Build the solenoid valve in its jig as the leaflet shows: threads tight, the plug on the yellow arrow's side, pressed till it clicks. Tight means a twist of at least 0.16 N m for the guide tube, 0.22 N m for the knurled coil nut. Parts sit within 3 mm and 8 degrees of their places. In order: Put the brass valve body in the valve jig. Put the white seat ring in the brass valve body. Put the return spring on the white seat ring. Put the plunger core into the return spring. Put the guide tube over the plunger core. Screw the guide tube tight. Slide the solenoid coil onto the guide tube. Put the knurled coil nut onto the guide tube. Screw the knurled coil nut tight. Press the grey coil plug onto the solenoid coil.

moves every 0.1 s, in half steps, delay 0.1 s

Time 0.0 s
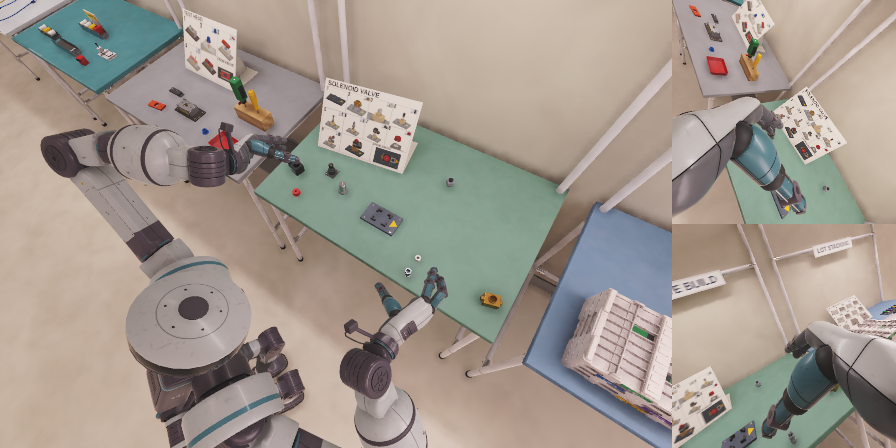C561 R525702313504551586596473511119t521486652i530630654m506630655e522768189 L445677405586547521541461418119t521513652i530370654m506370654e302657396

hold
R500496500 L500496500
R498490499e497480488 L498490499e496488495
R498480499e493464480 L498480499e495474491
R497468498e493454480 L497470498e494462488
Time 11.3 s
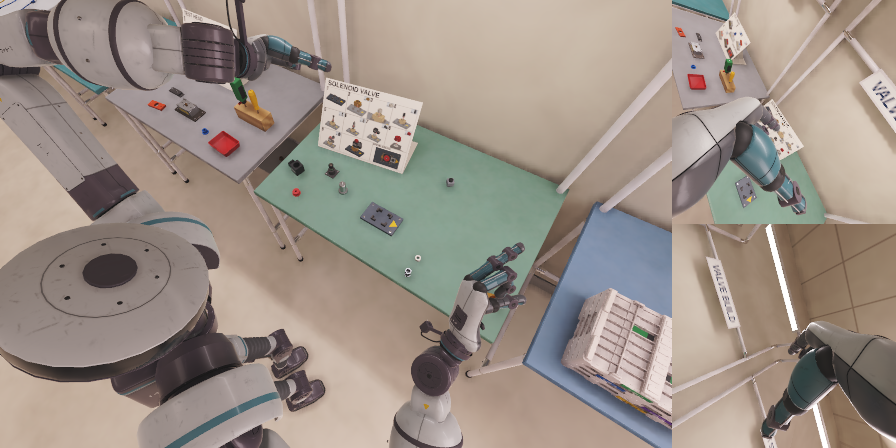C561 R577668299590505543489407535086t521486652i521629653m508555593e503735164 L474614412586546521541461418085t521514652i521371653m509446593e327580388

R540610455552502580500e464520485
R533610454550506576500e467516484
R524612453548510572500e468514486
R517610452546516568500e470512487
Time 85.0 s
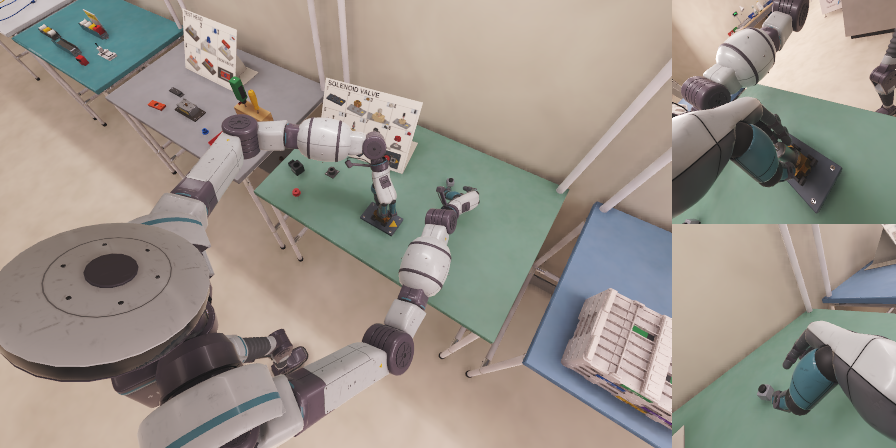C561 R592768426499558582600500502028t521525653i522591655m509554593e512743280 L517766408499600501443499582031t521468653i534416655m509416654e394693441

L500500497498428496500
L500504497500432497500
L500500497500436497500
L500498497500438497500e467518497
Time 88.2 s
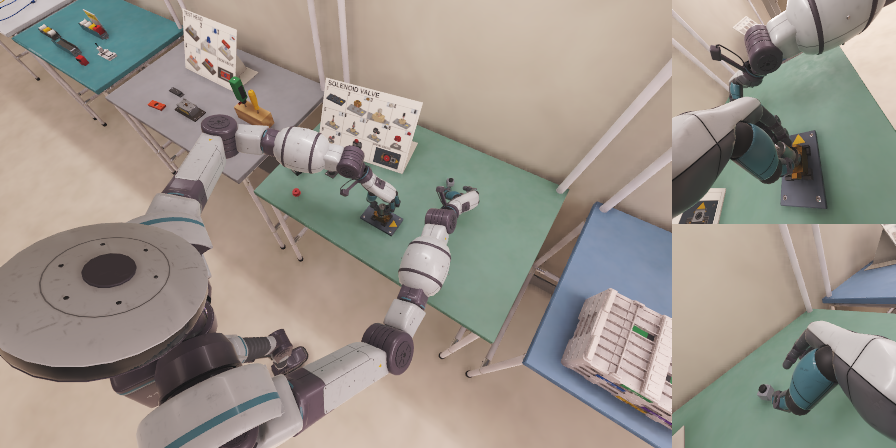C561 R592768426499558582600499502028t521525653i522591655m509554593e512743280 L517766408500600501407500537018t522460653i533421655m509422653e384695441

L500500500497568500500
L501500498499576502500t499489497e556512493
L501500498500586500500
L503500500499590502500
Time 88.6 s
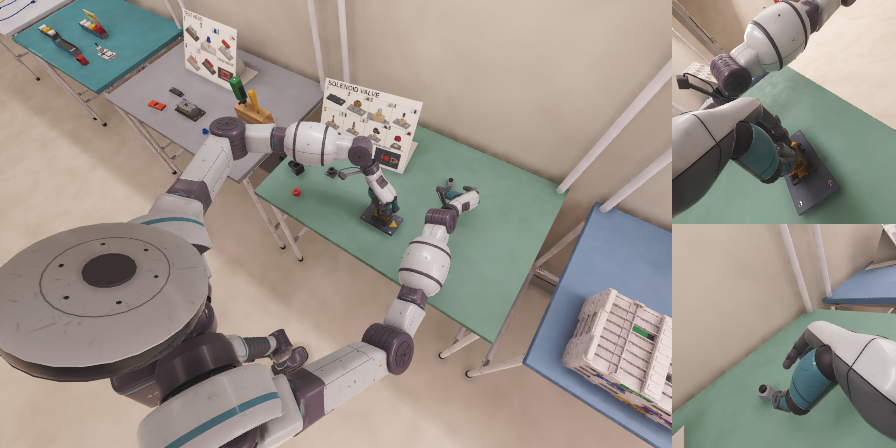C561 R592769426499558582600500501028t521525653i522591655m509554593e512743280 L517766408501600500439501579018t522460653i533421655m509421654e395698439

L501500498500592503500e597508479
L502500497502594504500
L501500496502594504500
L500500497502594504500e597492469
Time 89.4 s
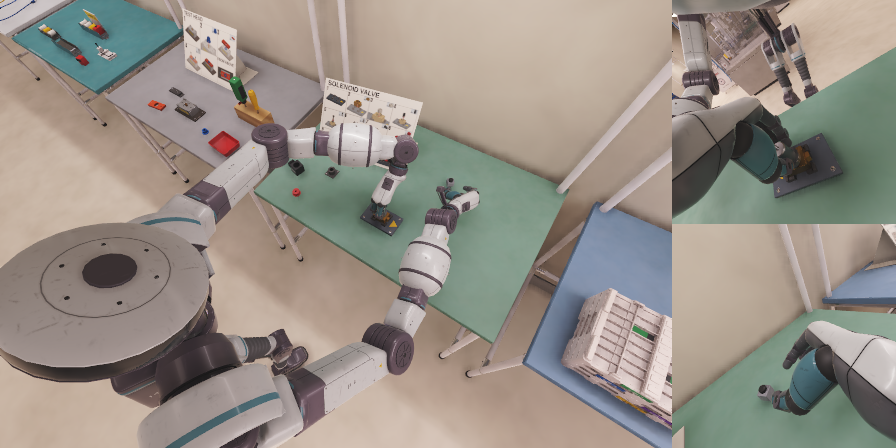C561 R592769426499558582600500502028t521525653i522591655m509554593e512743280 L518766408503600499565499576018t521461653i533422655m509422653e431696429

L498500499505534504500
L498500499502508504500
hold
Lt500490497
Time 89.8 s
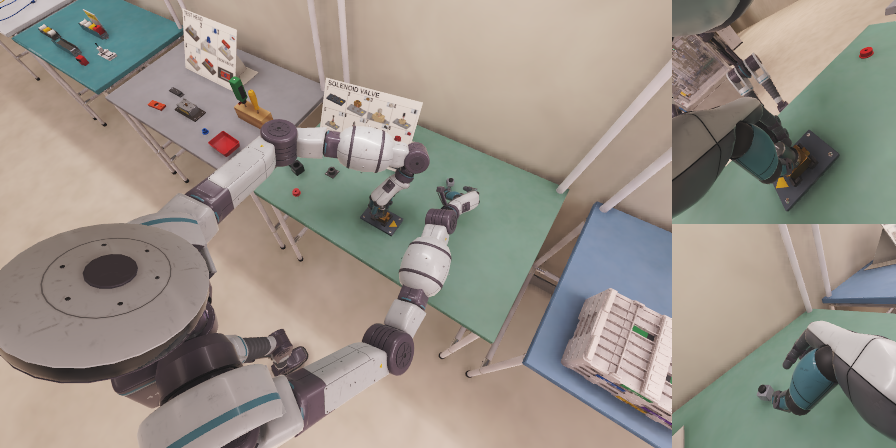C561 R592769426499558582600500502028t521525653i522591655m509554593e512743280 L518766408501600499580500559019t521461653i533422655m509422653e435692428

Lt500495499i500503499m500502500
Lt501500500i500499500m500499500
Lt500501500
hold
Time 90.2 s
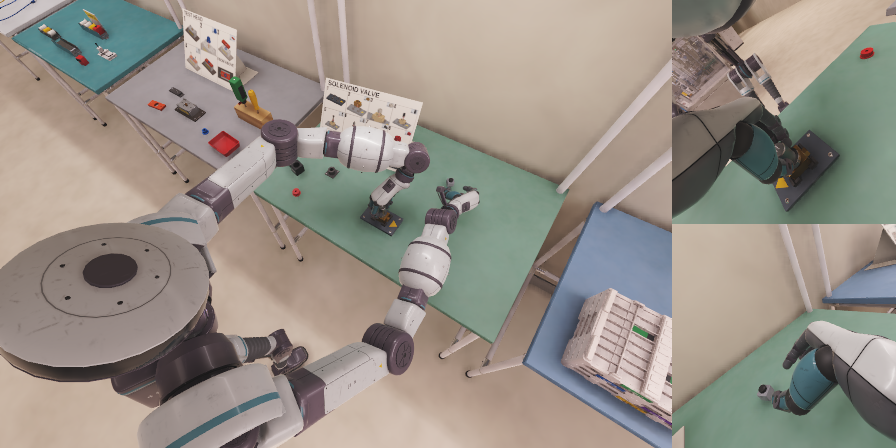C561 R592768426499558582600500502028t521525653i522591655m509554593e512743280 L518766408501600499580500560021t521463653i533421654m509421654e435692428

Li500499500m500499500
hold
L500500500501476498500t500502500i500496500m500496500
L499500502501440498500m500497500
L498500503500416500500t500503499m500498500e439510526
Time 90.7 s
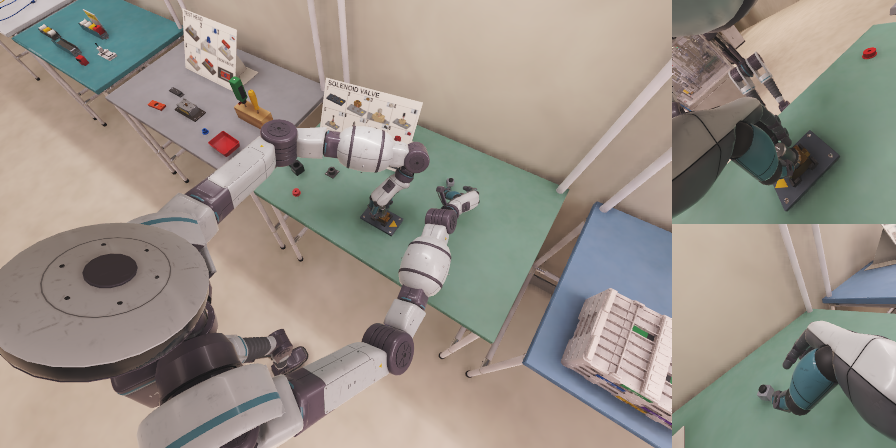C561 R592769426499558582600500502028t521525653i522591655m509554593e512743280 L518766408501600500572499569025t521465653i533419655m509419654e431694429

L498500503498408499500t500502500
L499500502498406499500e414506532
L500500500497406498500m500499501
L500498500498408496500t501501500e401500530
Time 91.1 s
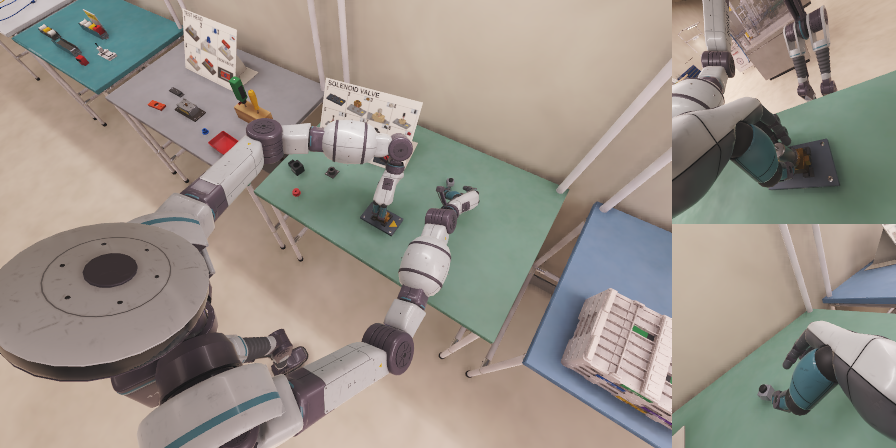C561 R592769426499558582600500502028t521525653i522591655m509554593e512743280 L517766408500600501514499599029t521467653i533417655m509417654e415695435

L499498502498408496500
L499498502498408496500e403488524
L498500499498408496500
L500498500498416496500
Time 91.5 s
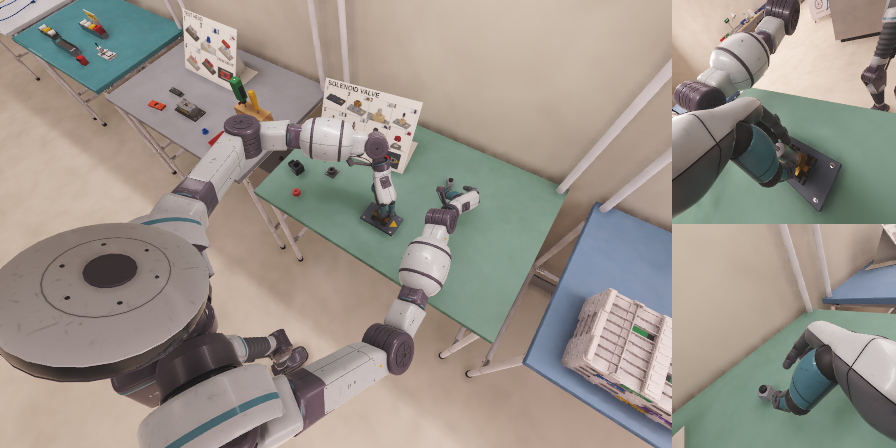C561 R592768426499558582600500502028t521525653i522591655m509554593e512743280 L517766408499600501449498586031t522468653i533417655m509416655e396693440

L500498500498426496500
L500500500498432496500e451478508
L501498498501434496500
L500498497501438496500e467508500
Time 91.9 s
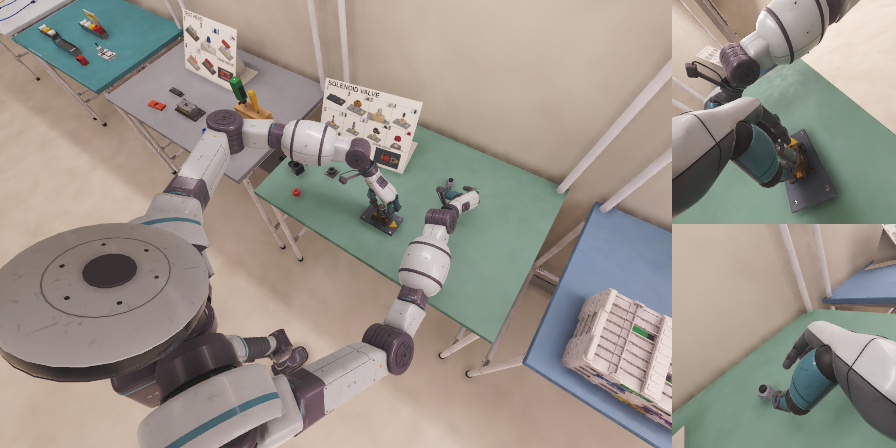C561 R592768426499558582600500502028t521525653i522591655m509554593e512743280 L517766408499600500411499546031t522468653i533417655m509416655e386689442

L498502496500438497500e469540494
L500502497500434497500e474562488
L503498500501430498500e485574481
L502500501501426498500
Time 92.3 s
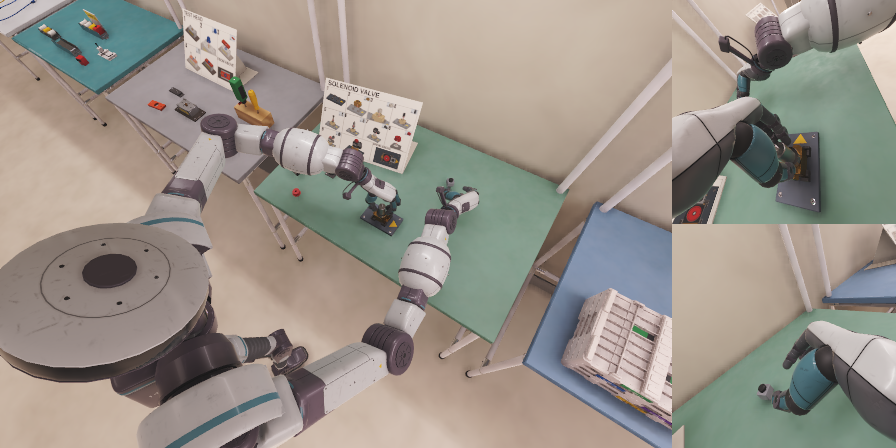C561 R592768426499558582600500502028t521525653i522591655m509554593e512743280 L517766408500600499400500501031t522468653i533417655m509416655e381700440

L500500500503418500500
L503498500504414498500t500499500i500502500m500502500
L504500498503410500500t500498500i500501500m500501500
L503502500503408500500t500494499i500503499m500503499
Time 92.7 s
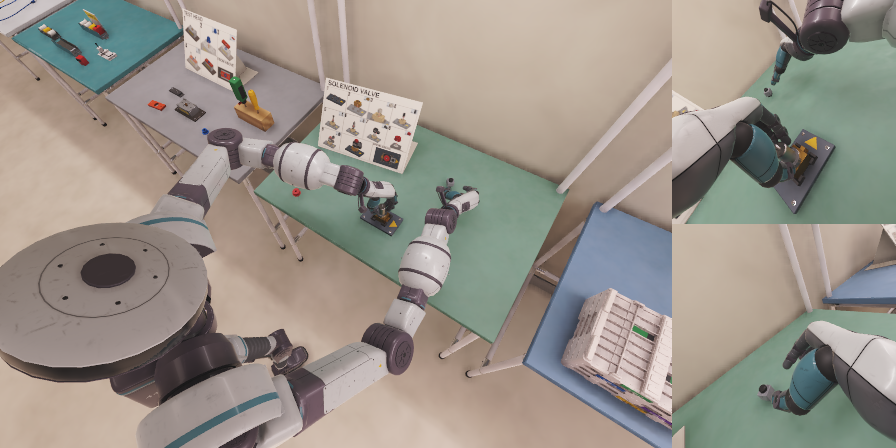C561 R592768426499558582600500502028t521525653i522591655m509554593e512743280 L517766408501600499417500444030t522468653i533417655m509417655e388710436

L503500500504406501500t500498500i500502500m500502500
L501500498503416502500i500501500
L502498497503448502500t501495499i500502500m500502499e559524480
Lt501490498i500504499m500504498
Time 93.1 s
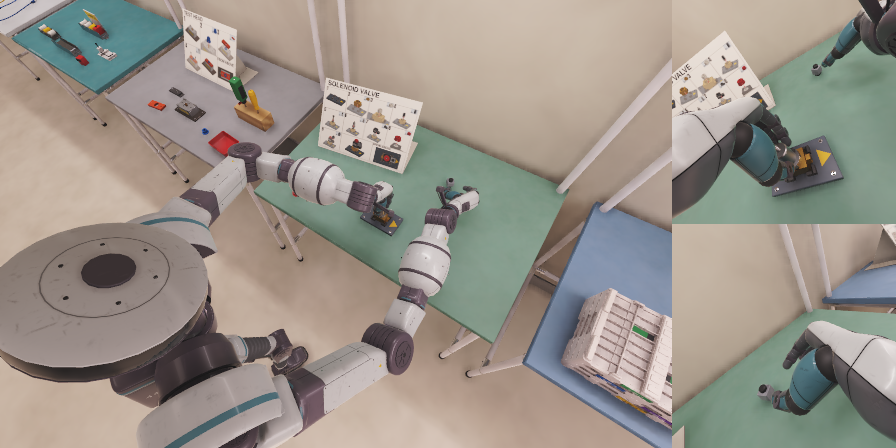C561 R592768426499558582600500502028t521525653i522591655m509554593e512743280 L517766408502600498465499406026t521466653i533419654m509419654e402719430

Lt501487497i500506499m500506498
hold
Li499505499m500505499
L502500501502508501500t501489497i499506498
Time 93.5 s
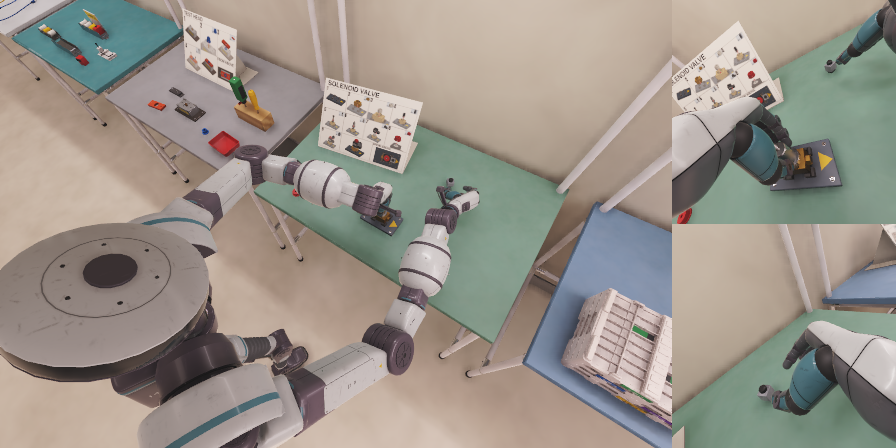C561 R592768426499558582600499502028t521525653i522591655m509554593e512743280 L517766408501600500469500405019t522462652i534422654m509422653e403719430

L502500501500542500500t501488497m500505498
L500500500500574500500
L498500503498590499500e417452532
L499500502498592499500m499504499
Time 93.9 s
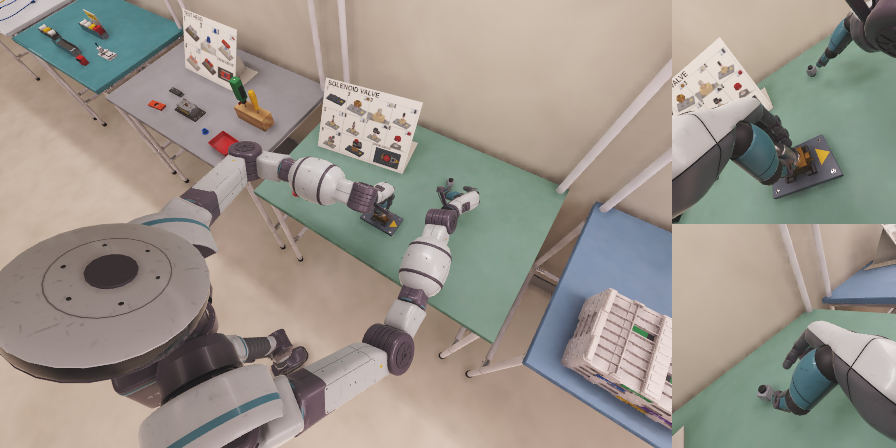C561 R592768426499558582600500502028t521525653i522591655m509554593e512743280 L517766408499600501437500422019t522462653i534423654m509423653e392713434

L499500502498592499500
L499500502497588498500
L499500502497580498500e462456516
L499500502497574498500e483452515
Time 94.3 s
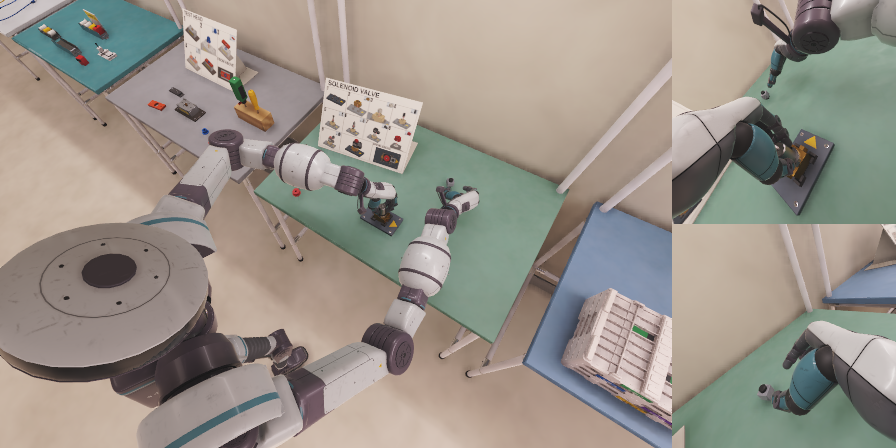C561 R592769426499558582600500502028t521525653i522591655m509554593e512743280 L517766408500600501403500477018t523461652i534422654m508423653e382704438

L500498503496570499500
L500500503497566500500t498489497
L502500501497566500500
L502498501497566500500
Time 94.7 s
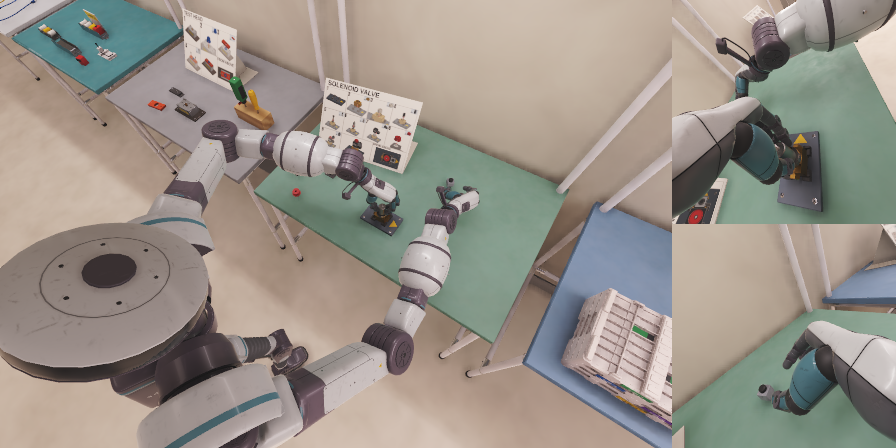C561 R592769426499558582600500502028t521525653i522591655m509554593e512743280 L517766408500600501404500527018t523461652i534422654m508423654e383699440

L502498501497568500500
L502500501497570500500
L502500501497576500500e559510492
L500500500499586502500
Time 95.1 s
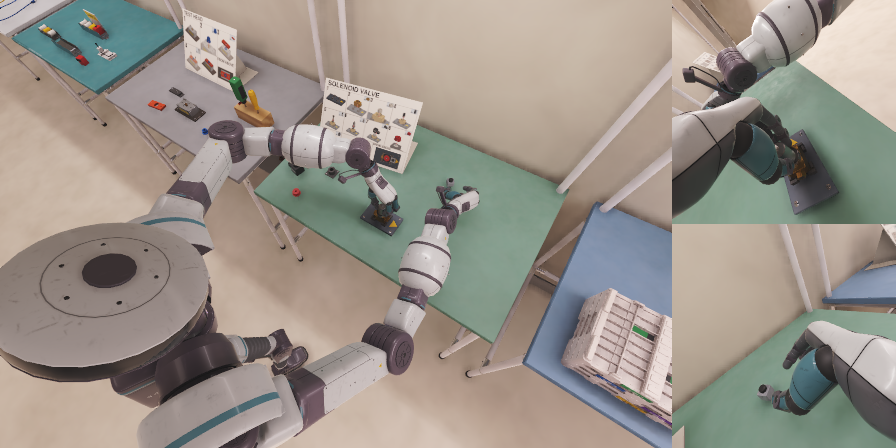C561 R592768426499558582600500501028t521525653i522591655m509554593e512743280 L517766408501600500429501571018t522461652i534422654m508423654e392701439

L501500498500592503500
L503500500500592503500
L501500498500592503500e600498476
L501500498500594503500e601482474
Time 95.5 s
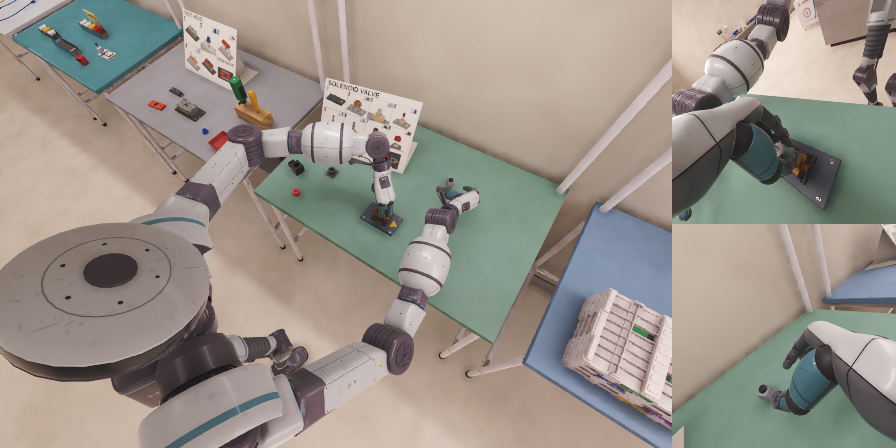C561 R592769426499558582600500501028t521525653i522591655m509554593e512743280 L517766408502600500488500599018t522461652i534422654m508422654e410703435

L501500498502594504500
L501500498503594502500e590480471
L500500497503594502500m501506498
L500500497502590504500e574462476
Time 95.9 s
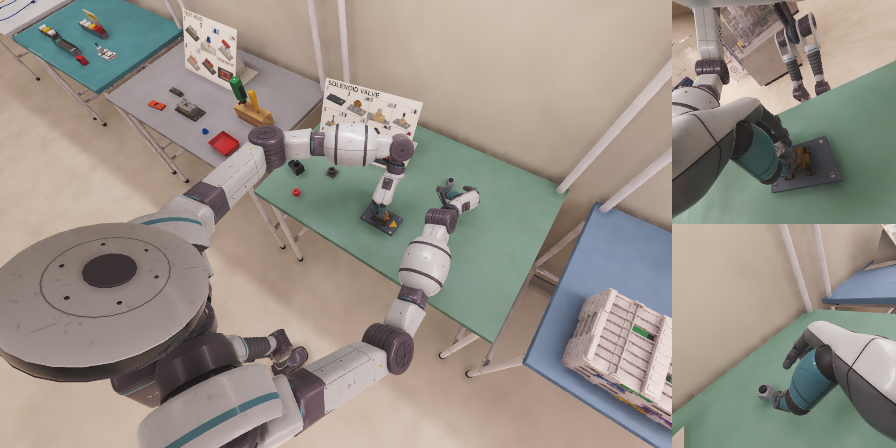C561 R592769426499558582600500501028t521525653i522591655m509554593e512743280 L518767408503600499554499584018t522461652i534422654m508422654e428699429

L498500499502562504500
Le522476494
L497500500502506501500
hold
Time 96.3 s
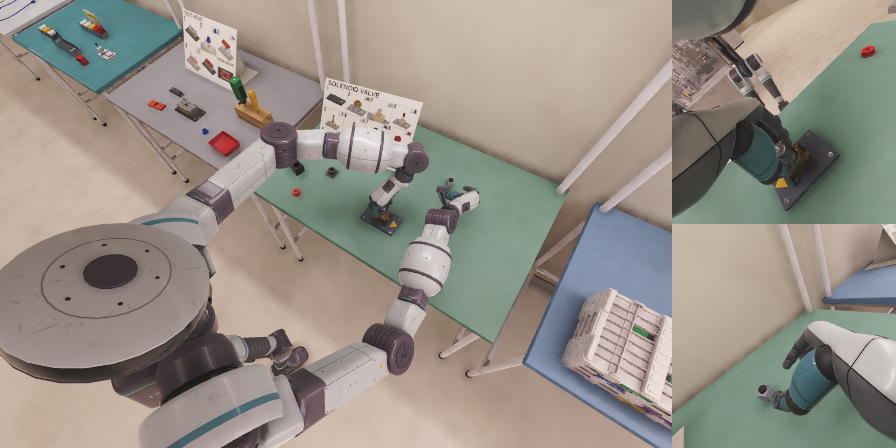C561 R592769426499558582600500502028t521525653i522591655m509554593e512743280 L518767408501600499580499560018t522462653i534423654m509423654e434693428

hold
Lt499490497i499503499m500504498
Lt500496499i500501500m500502499
L499500502502498501500t500501500i500499500m500499500
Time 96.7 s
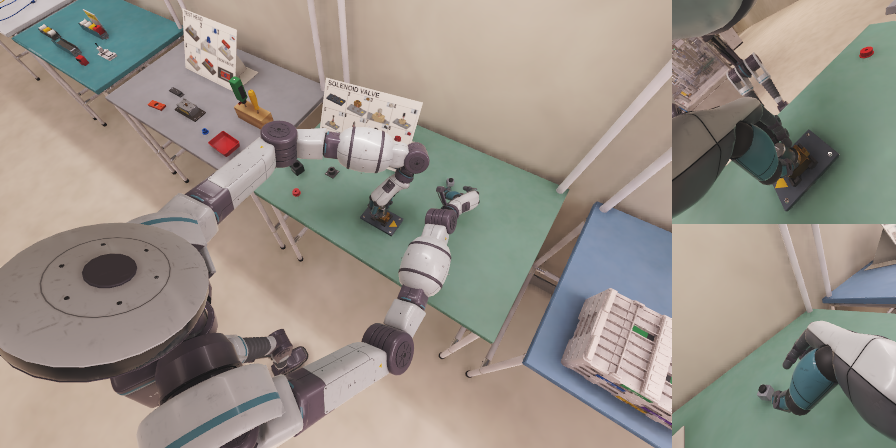C561 R592769426499558582600500502028t521525653i522591655m509554593e512743280 L518767408501600500580499559019t521462653i533423654m509423654e434693428

L499500502500470500500
L499500502500434500500t500501500i500499500m500499500
L499500502498412499500i500499500m500499500e435512528
L499500502498406499500t500502500i500497500m500498500
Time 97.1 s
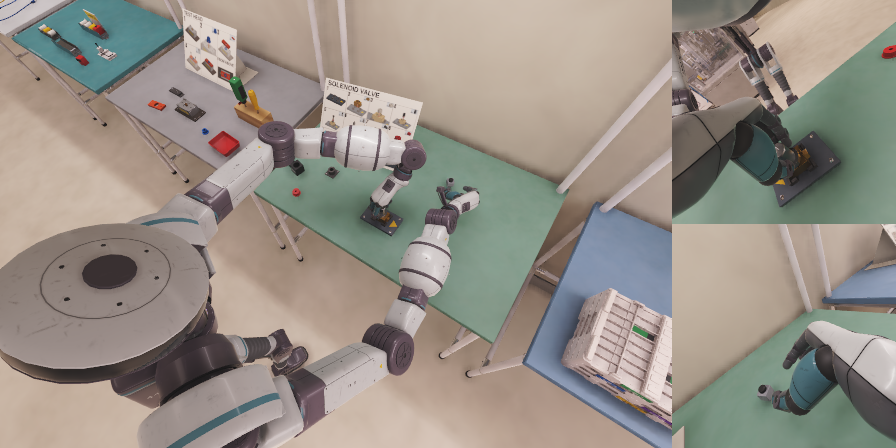C561 R592769426499558582600500502028t521525653i522591655m509554593e512743280 L518767408500600501558499581022t521464653i534422654m509421654e427695431

L499498502498406499500t500503500i500497500m500497500
L500498500497408498500t500502500e406504531
L500498500498406496500i500500499
L500498500498406496500t500501500i500499500m500498500
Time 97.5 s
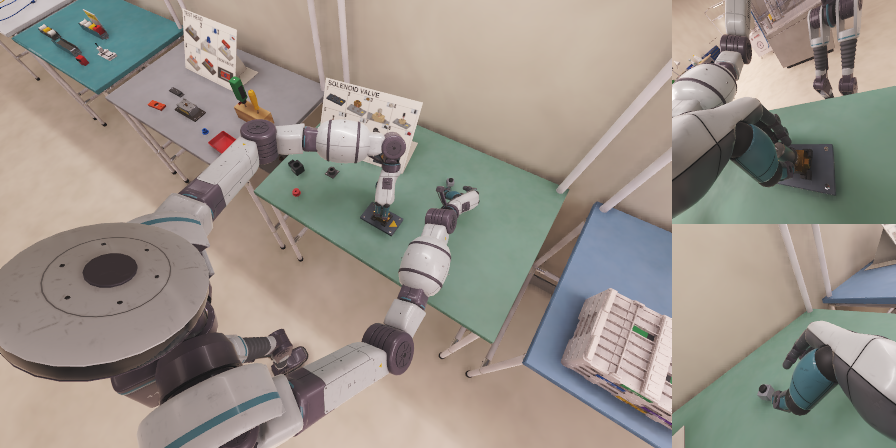C561 R592768426499558582600500502028t521525653i522591655m509554593e512743280 L518767408499600501494499600027t521467653i534419654m509418654e409696437

L498498499498408496500i500498501e403490524
L498498499498410496500
L500498500498418496500
L500498500499428494500i500499500e440480509
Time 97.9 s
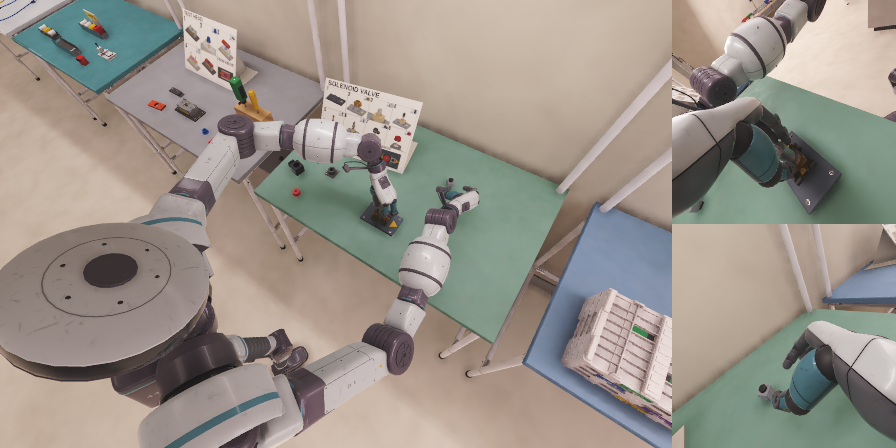C561 R592769426499558582600500502028t521525653i522591655m509554593e512743280 L517767408499600501433499574030t521467653i534417654m509416654e392694441

L498498499499432494500
L500498497498434496500
L499502494500436497500e468520498
L502500497500438497500e472548491
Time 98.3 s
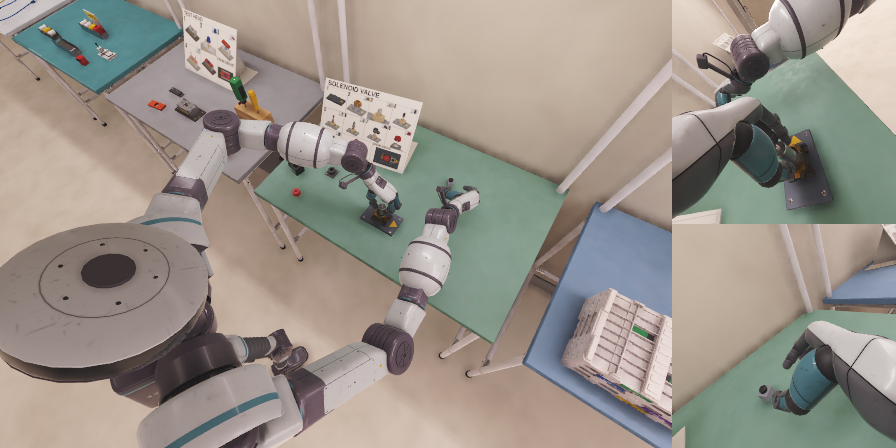C561 R592769426499558582600500502028t521525653i522591655m509554593e512743280 L517766408499600500406500533030t521467653i534416654m509416654e384692442

L501500498501434498500e479566484
L500498500501428498500e489574479
L501500498501422498500
L503500500502416497500
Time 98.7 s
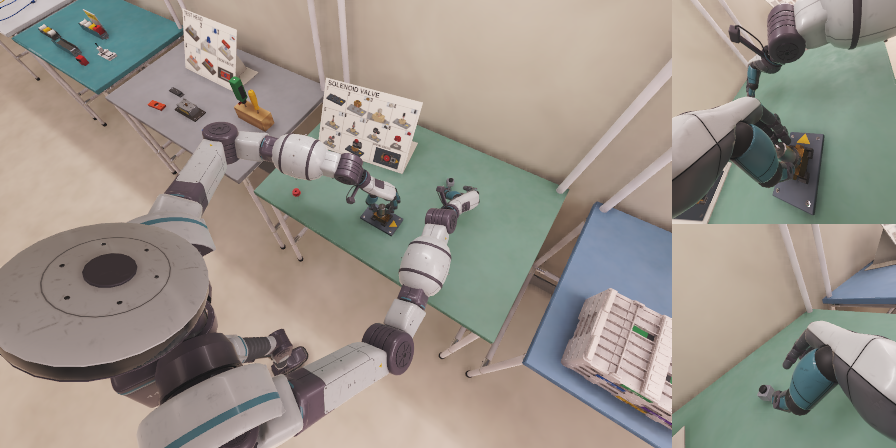C561 R592768426499558582600500502028t521525653i522591655m509554593e512743280 L517767408500600499401499483031t521467653i534416654m509416654e381706438

L503498500504412498500t500498500i500502500m500502500
L501500498503410500500t501497500i500501500m500501500
L504500498502408501500t500500501
L504500498503406502500t500498500i500503500m500502500e591550464
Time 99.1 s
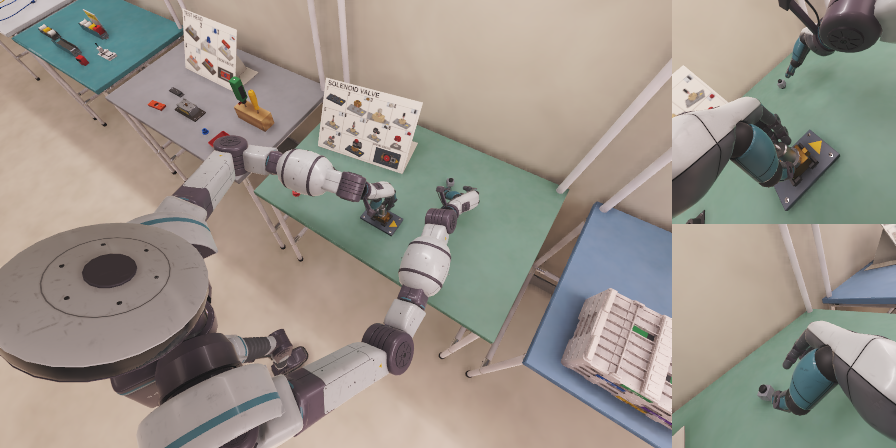C561 R592768426499558582600500502028t521525653i522591655m509554593e512743280 L517766408501600498431500427027t521465653i534417654m509417654e392717433

L502500497503424502500i500501500m500501500
L502498497503460502500t501492498i499504499m500504499
L500500500503488502500t501487497i499506499m499506499
L500498500t501487497i499506499m499506499
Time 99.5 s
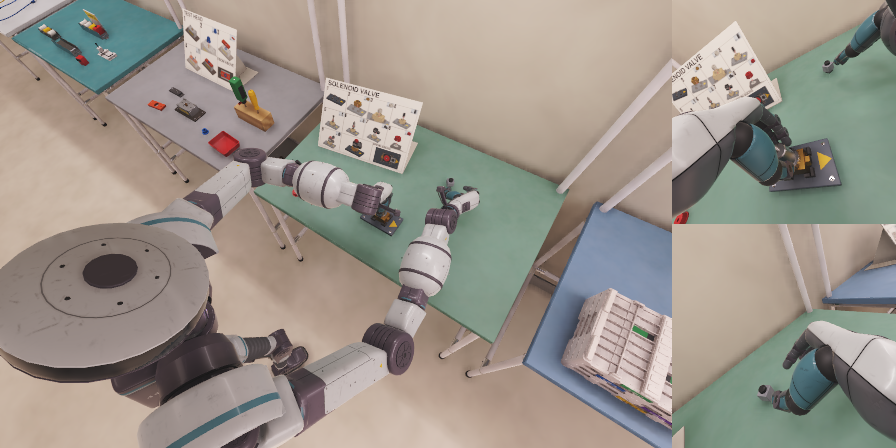C561 R592769426499558582600500502028t521525653i522591655m509554593e512743280 L517767408501600499469499405023t521464653i533420654m509420654e402722428

Lm500504499
Lt501488497i500506498m500504498
L500500503502516501500m500504498
L500500503500552500500
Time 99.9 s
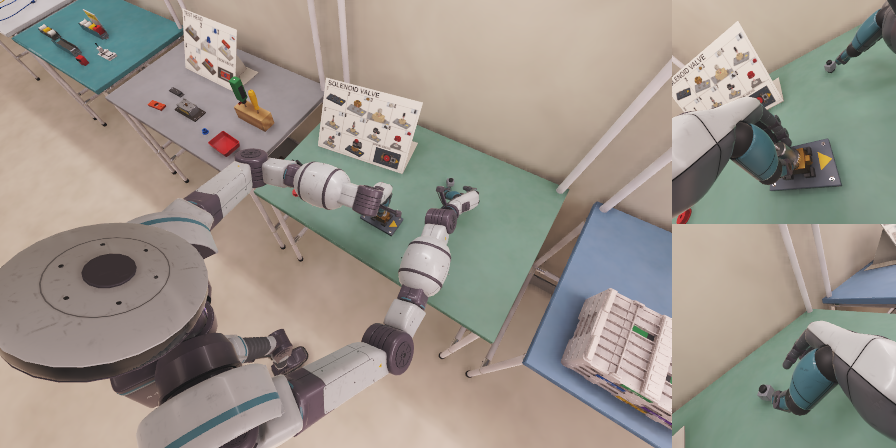C561 R592768426499558582600500502028t521525653i522591655m509554593e512743280 L517767408501600500467500405019t521462653i534422654m509422653e401721429

L499500502500582500500i499505499m500504499e425454535
L499500502498592499500
L499498502498594499500
L499500502498594499500e435448526
